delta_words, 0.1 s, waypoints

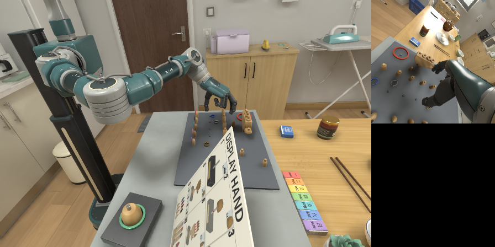R 101 380 656, 0 100 -1, 96 0 -26, 82, tips 15 -1 124, 23 95 125, 6 95 125, -10 40 66, -21 39 59. Base. Camera 513, -5 55 83, 100 9 0

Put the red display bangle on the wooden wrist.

R right 42 down 1 away 35 ccw 2 tipright 1 open 1t499500500i501500500m500499500r500500500l499500500 B500499500
